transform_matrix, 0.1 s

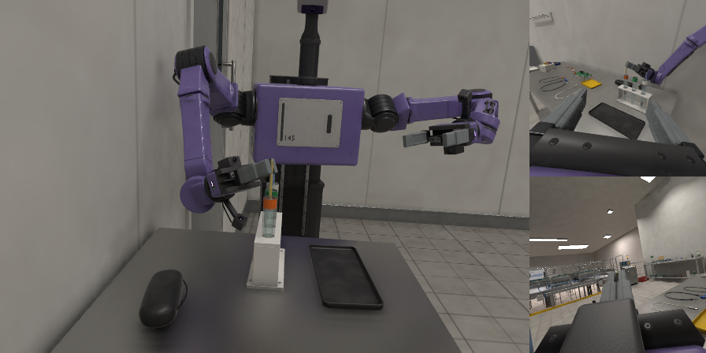R 662 -189 226, 67 61 43, 67 -74 0, 5. L 525 185 269, 47 -88 -10, -88 -45 -18, 94. Camera 1459 -286 397, -97 11 -23, 10 99 5
right matrix: -0.322 0.672 0.667 0.662 -0.288 -0.741 0.607 -0.189 0.902 0.003 0.432 0.226; gripper: 0.005
left matrix: -0.109 -0.876 0.469 0.525 -0.172 -0.448 -0.877 0.185 0.979 -0.177 -0.102 0.269; gripper: 0.094

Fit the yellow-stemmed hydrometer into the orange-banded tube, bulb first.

right matrix: -0.320 0.671 0.669 0.661 -0.287 -0.741 0.607 -0.189 0.903 0.002 0.430 0.197; gripper: 0.000
left matrix: -0.111 -0.876 0.469 0.525 -0.172 -0.448 -0.878 0.185 0.979 -0.178 -0.101 0.269
